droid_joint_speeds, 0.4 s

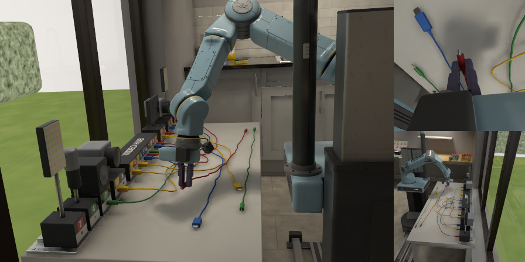R joints -62 58 49 113 -73 37 -24, -32 478 73, -20 6 -98, 26 97 0, 10. Torso joints 519. Base. Camera -973 291 469, 95 15 -26, 14 -99 -6

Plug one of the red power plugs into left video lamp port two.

[-0.71, 0.04, -0.31, -0.59, 0.11, 0.04, 1.44, 1.00, 0.000, 0.000, 0.000, 0.000]
